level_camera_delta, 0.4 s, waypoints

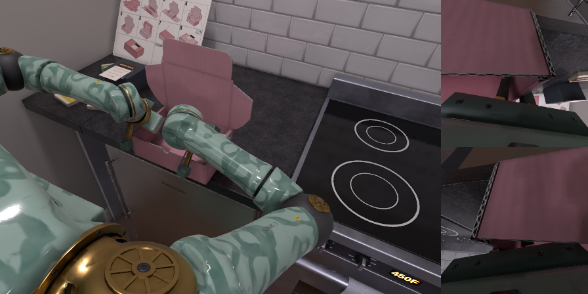R 22 519 527, 42 79 45, -87 21 44, 20. L -177 509 629, 12 79 60, -87 -21 44, 18. Base. Camera 548, 2 68 73, 100 -3 0

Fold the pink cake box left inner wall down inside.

R510503522499502499497 L511512524500501503497 B500500500
